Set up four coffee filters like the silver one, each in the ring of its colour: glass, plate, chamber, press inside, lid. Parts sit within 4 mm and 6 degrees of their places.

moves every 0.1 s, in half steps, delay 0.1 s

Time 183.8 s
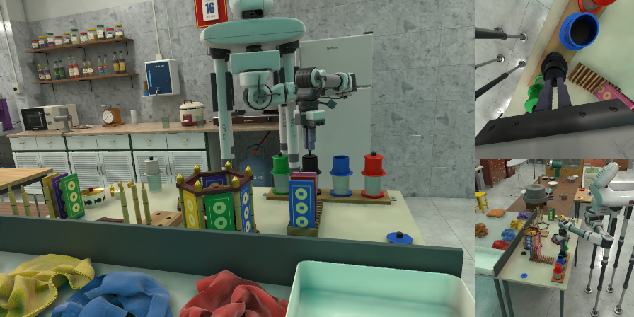C514 R557566516501600500543499410011e610518589

R500536500
R500530500
R500518500
hold
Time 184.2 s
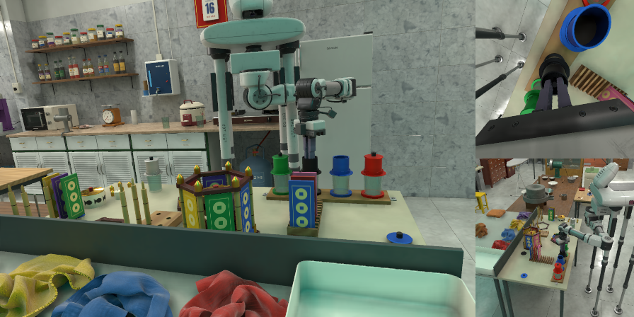C514 R557573516501600500543499410011e610521590

hold
R500500500500500500510
R500500500500500500505
hold
hold
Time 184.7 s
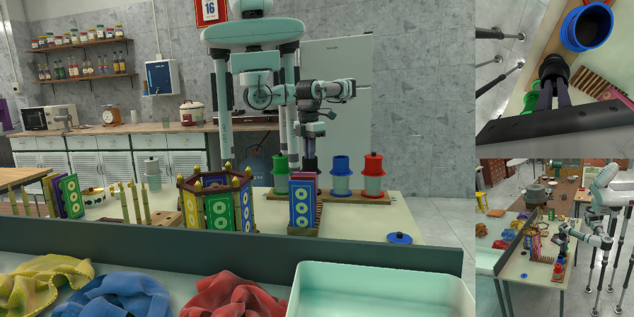C514 R557573516501600500543499410017e610521590

hold
hold
hold
hold
R500482500
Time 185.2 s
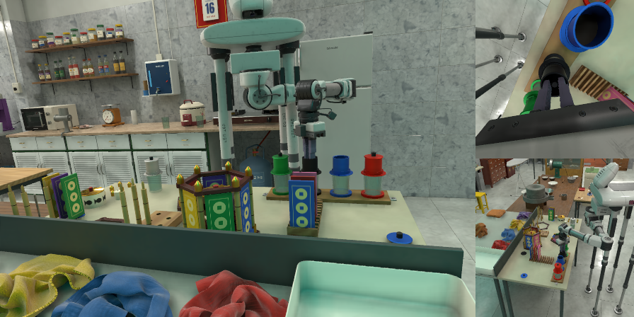C514 R557573516501600500543499410016e610521590

R498466498500500500517
R493462485
R485470465500498500500
R473476438
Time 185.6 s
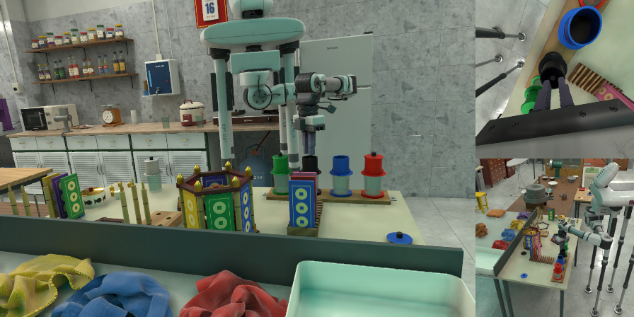C514 R556567514501600499543499410016e610518588

R465482419500496500500
R458484407500494500500
R458486405500494500500
R456488403500494500500
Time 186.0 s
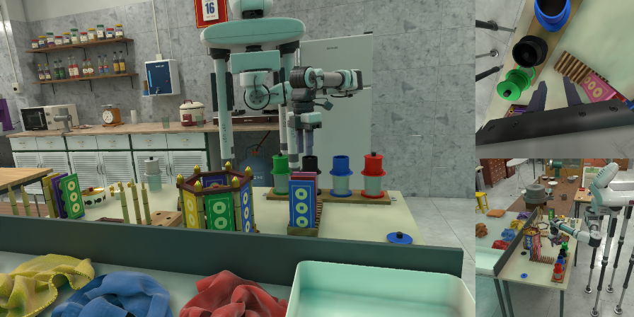C514 R547563494501600500547500412033e607512562

R457490401500494500500
R457490401498496500500
R458492403498496500500
R458494403498494500500e448500412
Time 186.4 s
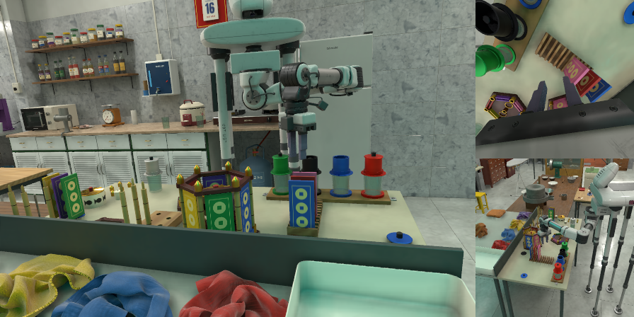C514 R539561476501600500550500413033e600510546

R457498401498494500500e445502416
R457504401498494500500e439502419
R458512403e435504423
R460522405498496500500e431514426
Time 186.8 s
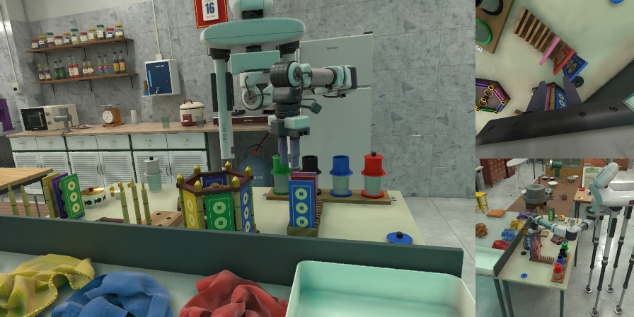C514 R529560456500600500553500415033e588510527

R462534407498494500500
R465550415498494500500
R467566425
R472582436498498498500
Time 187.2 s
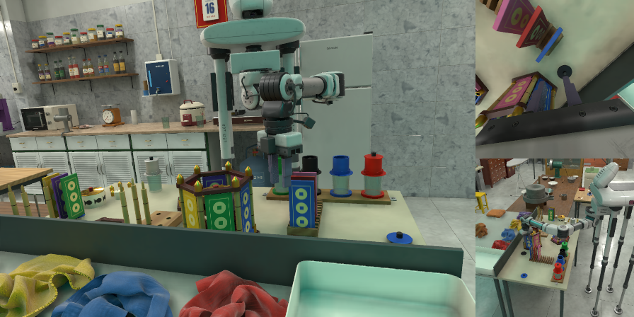C514 R521568437500600500557500417033e574514513

R482594449
R489598467498498500500
R494594480
R497578492
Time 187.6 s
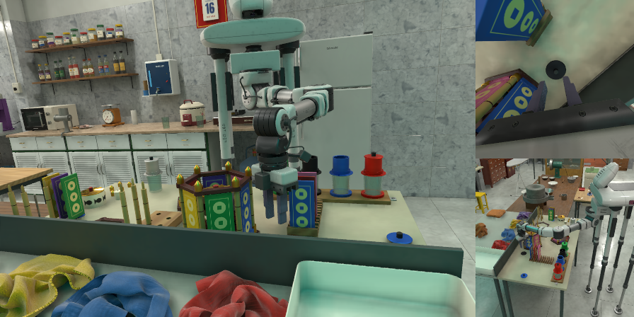C514 R516590427500600500558500418033e562525506

R500556498500500500500
R502530500
hold
hold
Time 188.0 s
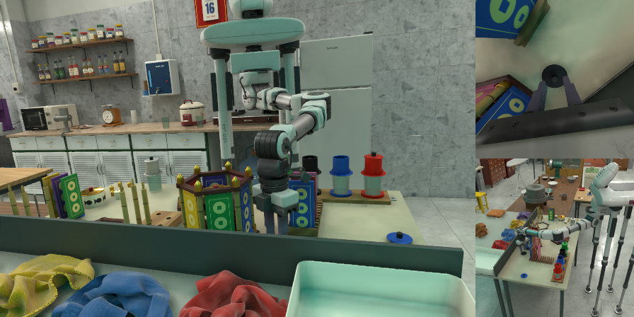C514 R516597427500600500558500418033e560529505

hold
R500512500
R500526500498500500476
R498530500
R500524502
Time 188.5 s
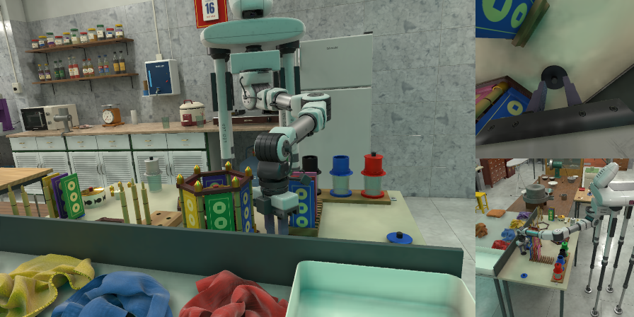C514 R516600427500600499558499418033e561530505

R500514500
hold
hold
hold
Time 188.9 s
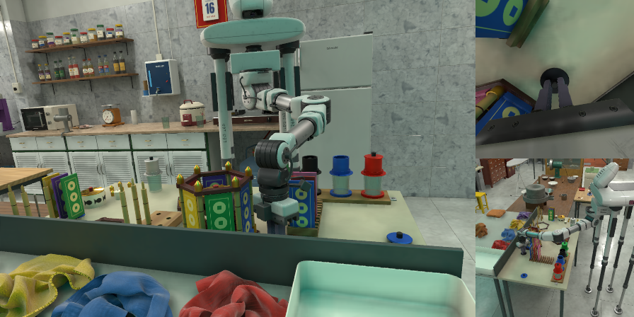C514 R516603427500600499558499418013e560532506

R500502500500500500496
R500502500500500500504
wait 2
R500480500
R500456500
R502426502
R503408506
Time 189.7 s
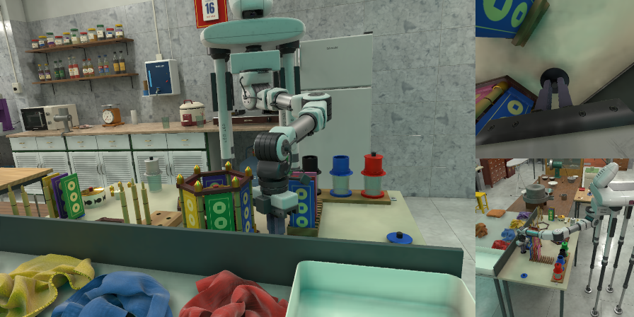C514 R516597427500600499558499418013e561529506

R505398512
R510398521
R515400533
R520406544
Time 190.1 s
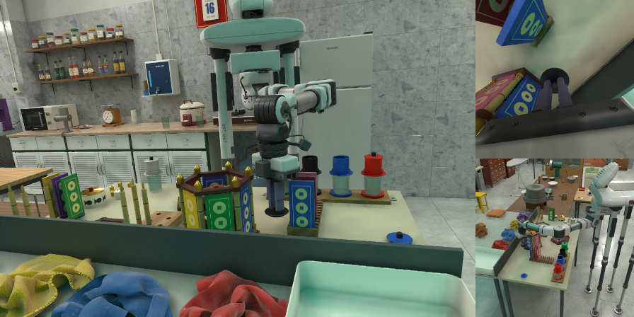C514 R518576430500600498558499418013e565519507

R527416560
R532430572e558470547
R537446583
R540462589
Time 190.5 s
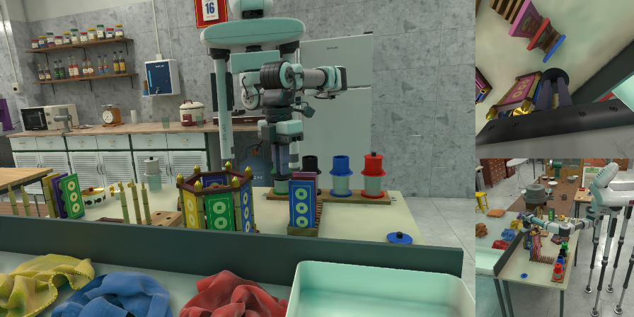C514 R524559444500600498558498418013e576510516

R542478595
R545490599
R545500599
R545506599
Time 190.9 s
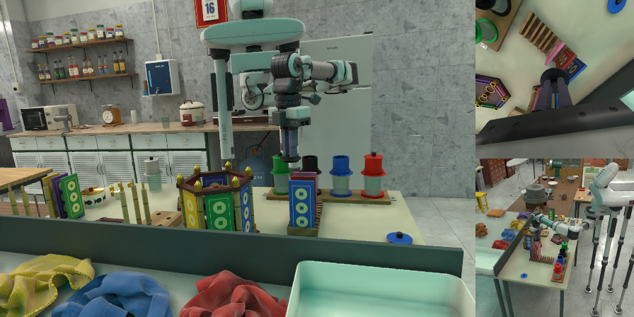C514 R533555464501600498558498418013e590507531

R543512599
R543516599e548518590
R545516599e542524593
R545516599e537518599
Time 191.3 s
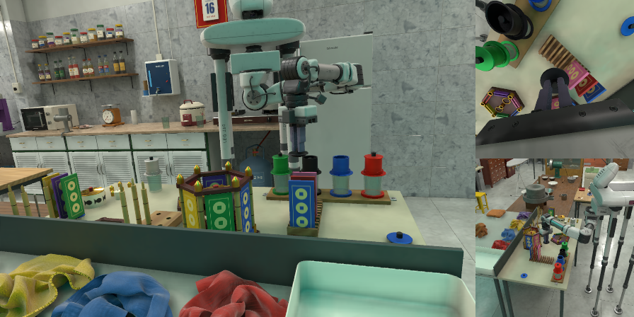C514 R542557484501600498558498418013e602509549

R545516599e531518606
R542518597
R540518591
R537518583
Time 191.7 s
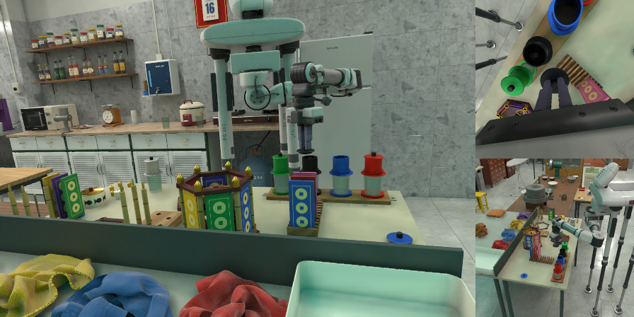C514 R553561507501600499558498418013e610514578

R525518560
R515518537
R507514515502500500500
hold
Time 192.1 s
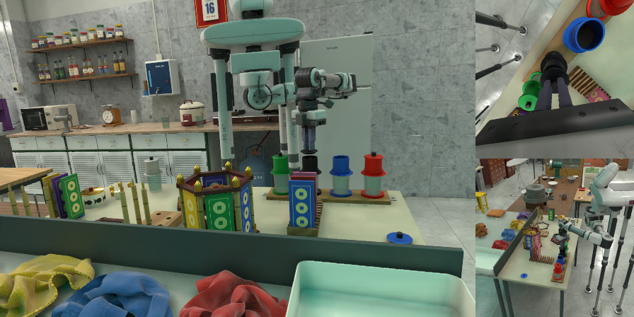C514 R557565516501600499558499418013e610517589

hold
hold
R500510500
R500520502
R500522502
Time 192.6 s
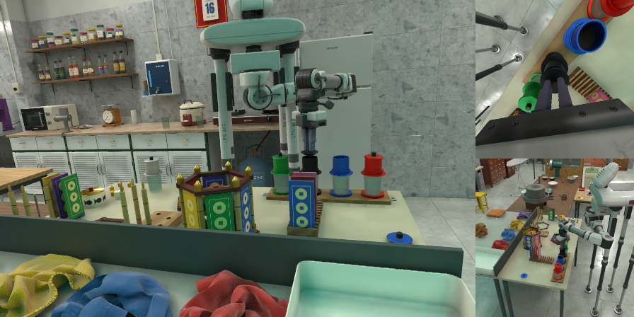C514 R557566516501600500558499418013e610518589

R502516500
R502510500
hold
hold
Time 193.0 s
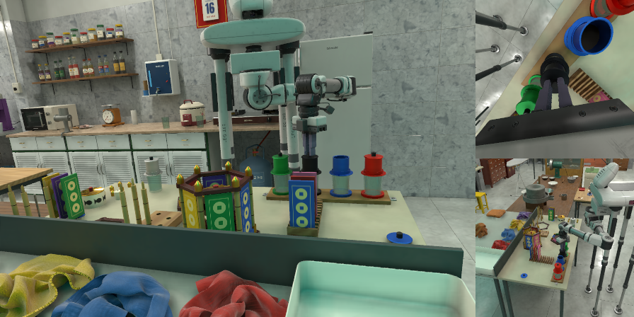C514 R557569516501600500558499418013e610519590

R500500500500500500512
hold
hold
hold
hold
